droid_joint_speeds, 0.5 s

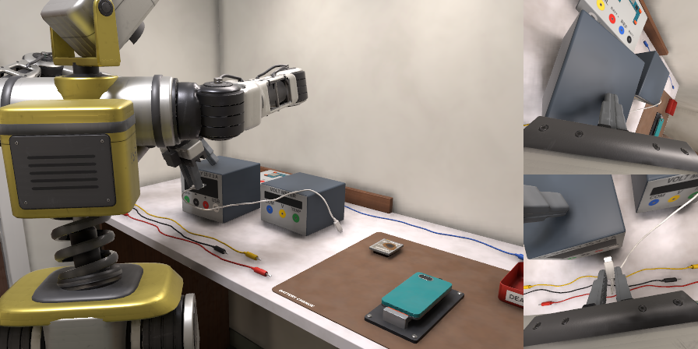R joints 96 37 -101 138 -104 99 -34, 319 -156 123, 26 -26 -93, -72 -70 -1, 15. L joints 102 -4 -110 73 -51 41 29, 429 -202 156, -6 -61 -79, -50 -67 55, 0. Torso joints 383. Base. Camera -759 -220 435, 96 -9 -26, -10 -100 0

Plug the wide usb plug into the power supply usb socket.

[-0.25, 0.07, -0.31, -0.03, -0.49, -0.14, -0.05, 1.00, 0.00, 0.00, 0.00, 0.00, 0.00, 0.00, 0.00, 1.00, 0.000, 0.000, 0.000, 0.000]
